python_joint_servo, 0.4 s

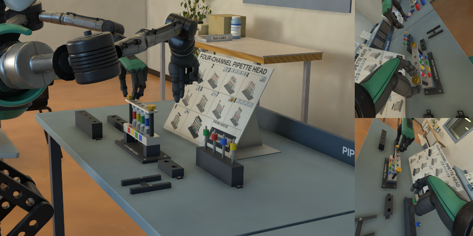R joints 125 71 -107 108 117 -61 -26, 485 -219 219, 0 1 -100, 51 86 1, 37, tips 15 20 125, 24 73 126, 6 72 125, -10 40 66, -21 39 59. L joints 121 52 -111 110 117 -48 -26, 466 81 166, 0 0 -100, -28 96 0, 35, tips 15 -22 124, 23 -72 125, 6 -71 125, -10 -40 63, -22 -40 56. Torso joints 230. Base. Camera -206 -1621 548, 43 87 -24, 90 -44 0
right.servo_j([2.181, 1.233, -1.864, 1.879, 2.040, -1.073, -0.462])
right.gripper.move(0.037)
right.move_thumb(0.015, 0.020, 0.125)
right.move_index(0.024, 0.073, 0.126)
right.move_middle(0.006, 0.072, 0.125)
right.move_ring(-0.010, 0.040, 0.066)
right.move_little(-0.021, 0.039, 0.059)
left.servo_j([2.117, 0.913, -1.944, 1.925, 2.050, -0.841, -0.446])
left.gripper.move(0.035)
left.move_thumb(0.015, -0.022, 0.124)
left.move_index(0.023, -0.072, 0.125)
left.move_middle(0.006, -0.071, 0.125)
left.move_ring(-0.010, -0.040, 0.063)
left.move_little(-0.022, -0.040, 0.056)
torso.move(0.230)
base.move(0.000, 0.000, 0.000)

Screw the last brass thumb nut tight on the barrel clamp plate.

left.servo_j([2.119, 0.912, -1.947, 1.929, 2.039, -0.837, -0.426])
left.gripper.move(0.029)
left.move_thumb(0.015, -0.026, 0.124)
left.move_index(0.023, -0.068, 0.125)
left.move_middle(0.006, -0.067, 0.125)
left.move_ring(-0.010, -0.041, 0.065)
left.move_little(-0.022, -0.040, 0.059)
